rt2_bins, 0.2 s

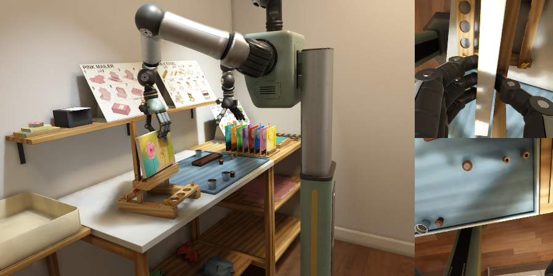R 399 -363 239, -1 1 -100, -31 -95 -1, 126, tips 0 -101 126, 23 101 130, 0 101 130, -23 101 130. L 492 197 294, -17 2 -99, 99 -1 -17, 12, tips 0 18 144, 23 -12 147, 0 -12 147, -23 -12 146. Base. Camera -269 1330 560, 42 -88 -21, -91 -42 -6

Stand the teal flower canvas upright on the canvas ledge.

0 128 128 128 128 128 128 1 128 128 128 128 128 128 128 128 128 128 128 128 128 128 124 129 130 128 255 128 128 128 128 128 128 128 128 128 128 128 128 128 128 128
